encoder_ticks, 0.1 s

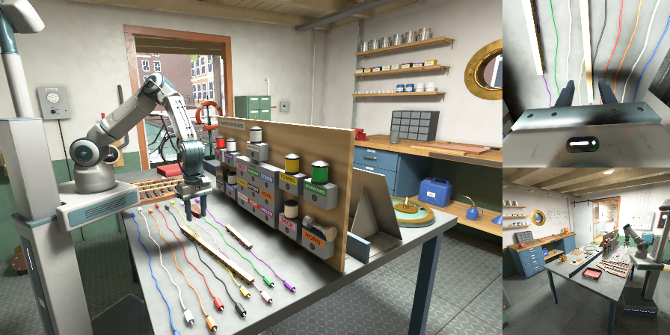R joints 48 48 -47 105 46 49 -11, 127 -501 963, 0 1 -100, -95 30 0, 45. Torso joints 612. Base. Camera -473 -1106 1348, 82 51 -25, 53 -85 -2
2598,2595,1511,3237,2573,2609,1920,45,612,0,0,2048

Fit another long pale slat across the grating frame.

2603,2602,1515,3236,2578,2605,1919,45,612,0,0,2048
